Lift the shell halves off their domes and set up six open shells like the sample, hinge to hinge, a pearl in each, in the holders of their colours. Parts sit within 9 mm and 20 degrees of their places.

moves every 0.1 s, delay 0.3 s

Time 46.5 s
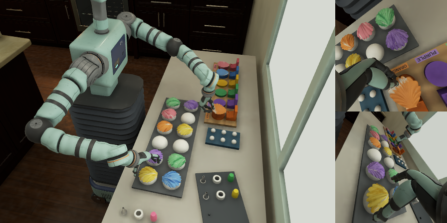C542 R474721410509600503580491560081t513487601i518589604m503593604e383664410 L552722503563577510577437507000t512468605i518456606m503454605e505663558

L499499502
hold
R500499501
R500502501 L498500502499499499500
R500507501501500499500 L497504502498499497500
R500514500 L497509502496498495500
R500519499 L498511502495497494500
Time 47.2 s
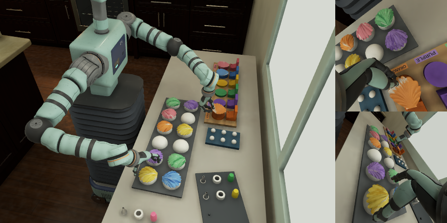C542 R474721410509600503580491560081t513487601i518589604m503593604e383664410 L552723504563577510577437507000t512468605i518456606m503454605e506664559

R500519500500500500500 L499510502497498496500
R500515501 L499507501499500498500
R500508501500500500500 L499504501
R499503501
hold
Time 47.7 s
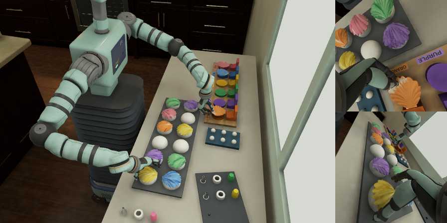C542 R474729410510599504580490559081t513487601i518589604m503593604e385671411 L552728504568573508572432514000t512468605i518456606m503454605e507667565

hold
Rt500499500i500501500m500498501 L499499502
R499499501t500505502i500492501m500492501 Lt501497499i500503499m500501500
Rt500510503i500488501m500487501 L499499501t500501500i500499500m500499500
Rt500511503m500488501 Lt500501500
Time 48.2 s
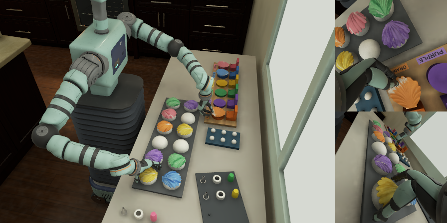C542 R474732410510599505580490559081t513487601i518590604m503593604e385673411 L552729504569572507571431514000t512468605i518456606m503454605e507668565

Ri500495500m500488500 L500498501t500502500i500498500m500498500
Rt500503501i500500501m500495500 L500496502t500502500i500498500m500497500
Rt500505501i500497501m500501500 L497495502t500504500i500496500m500496500
Rt500507501i500495500 L494496501t500508500i500489500m500490501
Ri500495500m501500500 L490496500t501512499i500485499m500486500
